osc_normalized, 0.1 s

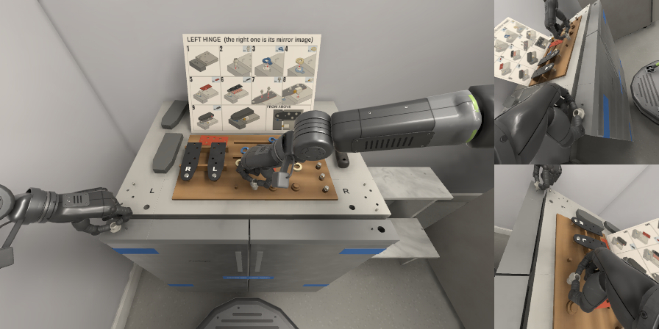R 439 -19 28, 0 -1 -100, 47 88 -1, 3, tips 18 33 106, 18 59 108, 6 43 67, -9 40 59, -21 40 54. L 332 322 -3, 2 -2 -100, -51 86 -3, 4, tips 17 -33 107, 18 -59 107, 6 -45 63, -10 -43 56, -22 -42 51. Base. Head 0 43. Camera 128 2 466, 65 0 -76, 0 -100 0

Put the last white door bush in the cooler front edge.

[0.005, 0.000, 0.035, 0.000, 0.000, 0.000, 1.00, 0.000, 0.000, 0.000, 0.000, 0.000, 0.000, 0.000, 0.000, 0.000, 0.000, 0.000, 0.000, 0.000, 0.000, 0.000, 0.000, 0.000, -0.015, 0.000, 0.000, 0.000, 1.00, 0.000, 0.000, 0.000, 0.000, 0.000, 0.000, 0.000, 0.000, 0.000, 0.000, 0.000, 0.000, 0.000, 0.000, 0.000, 0.000, 0.000, 0.000, 0.000, 0.000]
